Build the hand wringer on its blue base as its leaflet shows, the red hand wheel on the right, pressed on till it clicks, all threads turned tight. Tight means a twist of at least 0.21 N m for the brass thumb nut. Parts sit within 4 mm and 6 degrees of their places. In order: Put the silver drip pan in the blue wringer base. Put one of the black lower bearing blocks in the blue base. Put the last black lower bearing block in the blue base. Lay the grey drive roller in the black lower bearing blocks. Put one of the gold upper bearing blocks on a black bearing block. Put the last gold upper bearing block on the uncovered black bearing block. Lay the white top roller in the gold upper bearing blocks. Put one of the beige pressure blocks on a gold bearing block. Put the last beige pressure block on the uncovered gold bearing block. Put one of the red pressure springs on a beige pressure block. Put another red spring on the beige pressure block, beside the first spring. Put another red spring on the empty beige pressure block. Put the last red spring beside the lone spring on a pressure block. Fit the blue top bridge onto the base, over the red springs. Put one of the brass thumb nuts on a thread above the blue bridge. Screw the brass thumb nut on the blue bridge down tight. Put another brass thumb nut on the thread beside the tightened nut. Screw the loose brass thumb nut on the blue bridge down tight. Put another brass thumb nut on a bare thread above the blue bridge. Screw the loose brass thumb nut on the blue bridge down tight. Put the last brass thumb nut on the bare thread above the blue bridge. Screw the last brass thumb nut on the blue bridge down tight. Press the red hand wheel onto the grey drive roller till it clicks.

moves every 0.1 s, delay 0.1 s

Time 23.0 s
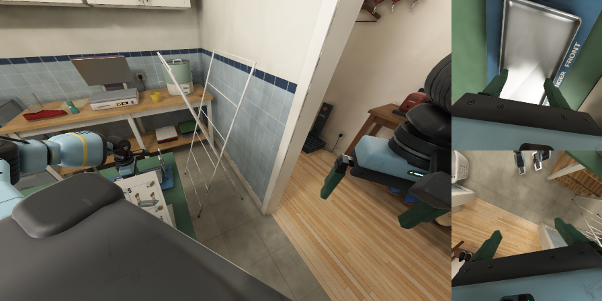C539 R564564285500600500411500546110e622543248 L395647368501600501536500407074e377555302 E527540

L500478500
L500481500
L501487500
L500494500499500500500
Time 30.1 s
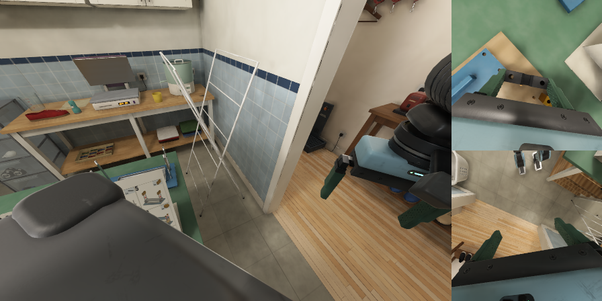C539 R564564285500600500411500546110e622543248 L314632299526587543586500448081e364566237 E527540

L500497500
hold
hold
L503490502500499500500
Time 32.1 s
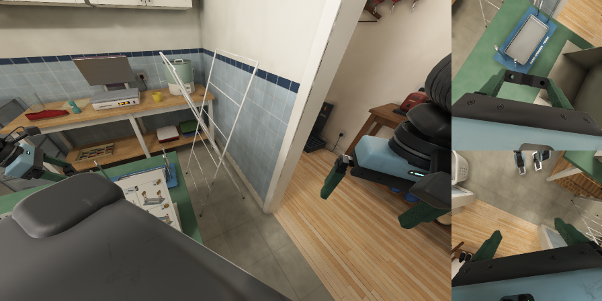C539 R564564285500600500411500545110e622543248 L370598340537587534567500426081e361548244 E527540

L544495531500508500500e500499535
L544496531501508500500e502499537
L544499531501508500500e504500539
L544500531501508500500e506501541
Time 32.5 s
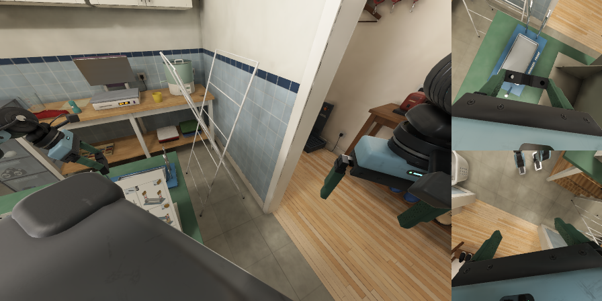C539 R564565285500600500411500546110e622544248 L389596353541587529557500418081e361547260 E527540

L544500531500508500500e509501544
L545501531500508500500e512501545
L544502531500508500500
L542501529501508500500
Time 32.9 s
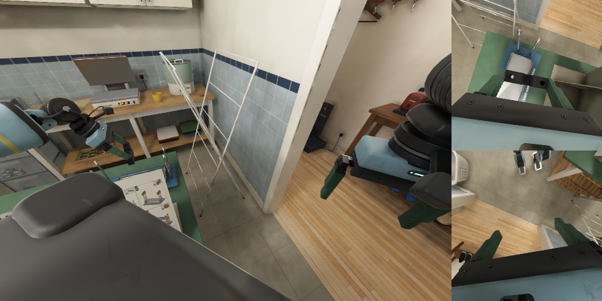C539 R564564285500600500411500546110e622544248 L408596366544587523547500412081e365547278 E527540

L537502526501507500500
L528503520501506500500
L518503512500504500500
L508501505500502500500
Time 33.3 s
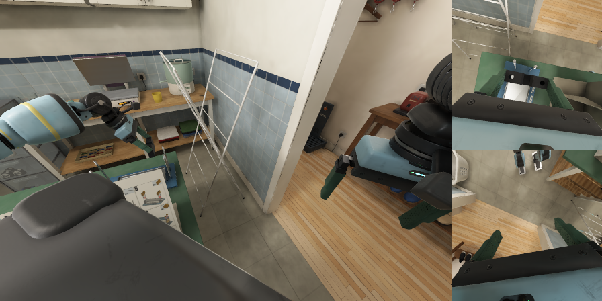C539 R564564285500600500411500546110e622543247 L424597377546587519537500407081e371548294 E527540

L502500501
hold
L500500500
hold
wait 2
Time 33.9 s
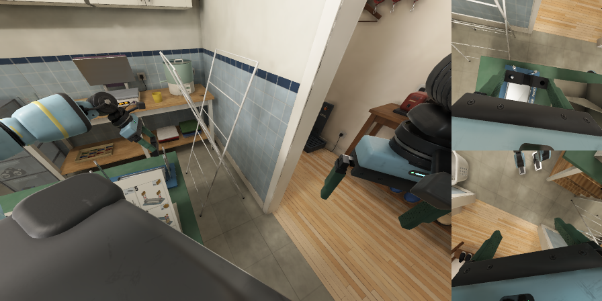C539 R564564285500600500411500546110e622543247 L426597378547587518536500407081e373548296 E527540

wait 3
L506500503
L513500507499500500500
L515501508
L512502506
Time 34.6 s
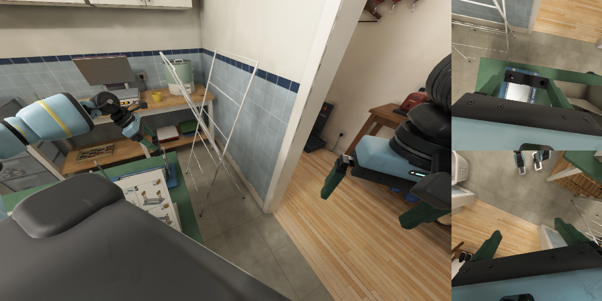C539 R564564285500600500411500546110e622543248 L429597380547587518535500406081e374549298 E527540

L506504503500501499500
L501506501
L499508500
L500508500
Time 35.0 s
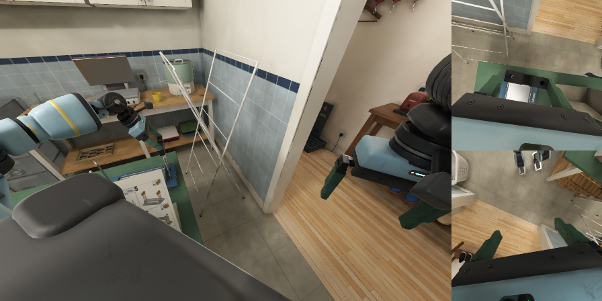C539 R564564285500600500411500546110e622543248 L432599381548586517535499406081e376549301 E527540

L500508500
L500508500
L500508499
L500507500
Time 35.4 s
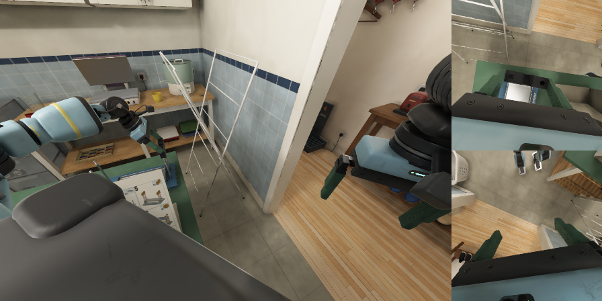C539 R564564285500600500411500546110e622543248 L432603381548586517535499406081e376550301 E527540

L500504500
hold
hold
hold
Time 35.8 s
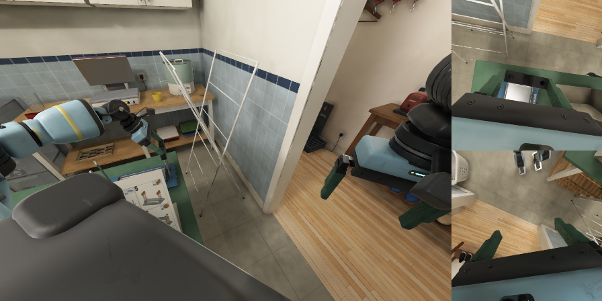C539 R564564285500600500411500546110e622543247 L432605381548586517535499406081e376550301 E527540

L500509500
L500518500
L500524499
L499525500
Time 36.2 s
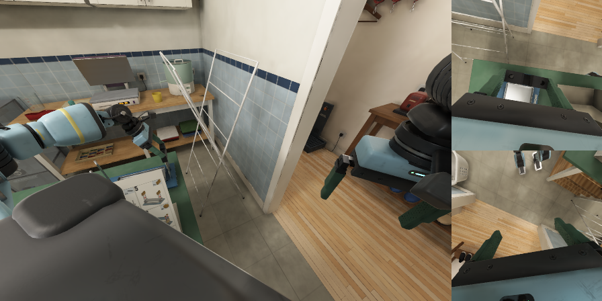C539 R564564285500600500411500546110e622543248 L432610381548586517535499406081e377550301 E527540

L499525500
L499525499500499501500
L499525499
L499526499
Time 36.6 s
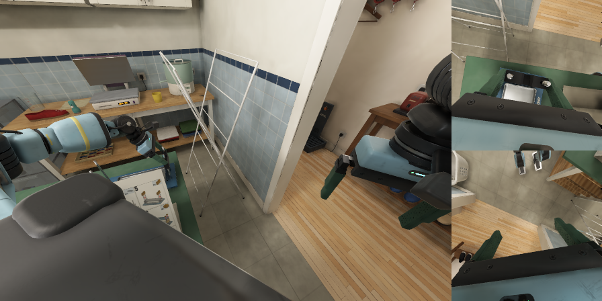C539 R564564285500600500411500546110e622543248 L432621381548586517536499407081e378552303 E527540

L499525500
L499525500e506503507
L499525499
L499523500
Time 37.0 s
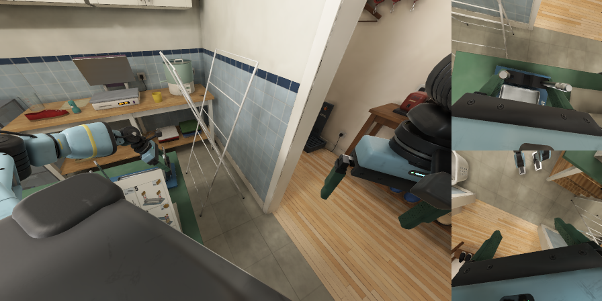C539 R564564285500600500411500546110e622543248 L432633382548586517536499407081e380555305 E527540

L499519499
L499512499
L499506500
L499503499500500500512
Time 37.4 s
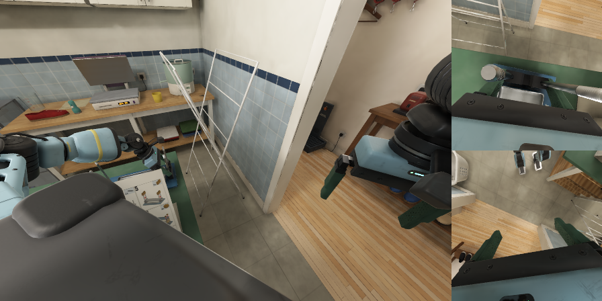C539 R564564285500600500411500546110e622543248 L433640382547586517536499407081e382557307 E527540

hold
hold
hold
hold
hold
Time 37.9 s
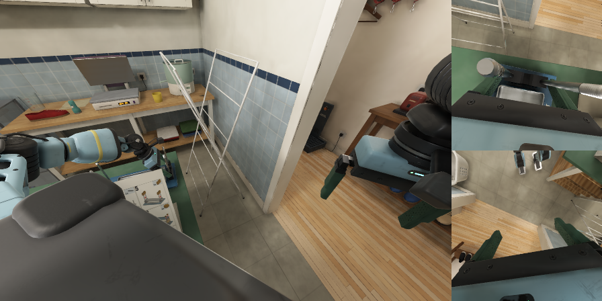C539 R564564285500600500411500546110e622543248 L432640381547586517536499407093e382557307 E527540

hold
L498490500
L497480499
L495468498
L494459498
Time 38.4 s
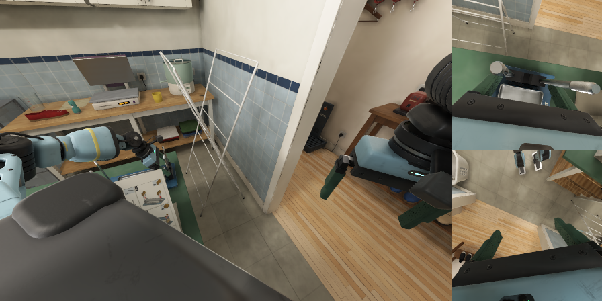C539 R564564285500600500411500546110e622543247 L432636381547586517536499407093e380556306 E527540

L493453498
L493452498
L494455497
L494460498
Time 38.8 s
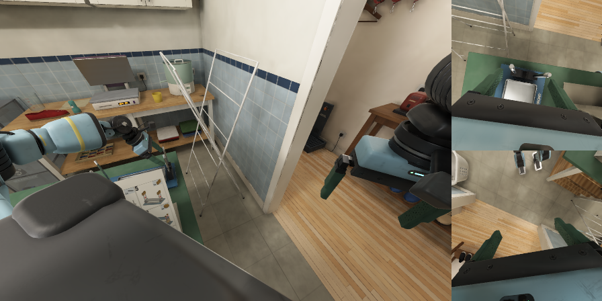C539 R564564285500600500411500546110e622543248 L429617380547586518536499407093e376551300 E527540

L496470499
L497480500
L499491500
L500497500
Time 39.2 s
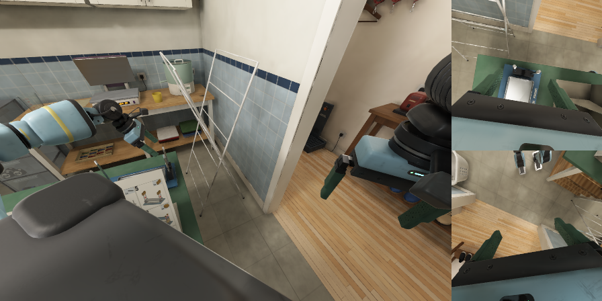C539 R564564285500600500411500546110e622544248 L427603379547586517536499407093e374549297 E527540

hold
hold
hold
B495503500
B486509500
